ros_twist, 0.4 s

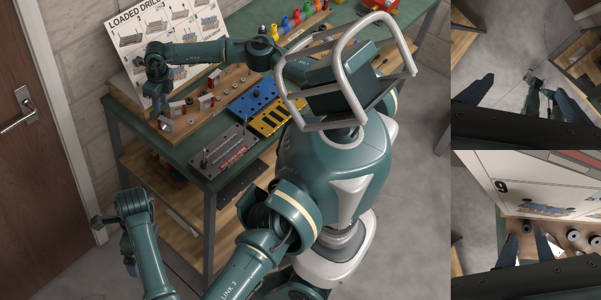R 620 -78 89, 0 0 -100, 15 -99 0, 30. L 302 382 186, 0 0 -100, 39 -92 0, 110. Base. Camera -129 747 1286, 31 -52 -79, -83 -56 4

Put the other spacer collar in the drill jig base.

right_twist: {linear: {x: 0.000, y: -0.001, z: -0.083}, angular: {x: 0.00, y: 0.00, z: 0.00}}
right_gripper: {position: 0.030}
left_twist: {linear: {x: 0.000, y: 0.000, z: 0.000}, angular: {x: 0.00, y: 0.00, z: 0.00}}
left_gripper: {position: 0.110}
cmd_vel: {linear: {x: 0.000, y: 0.000}, angular: {z: 0.000}}
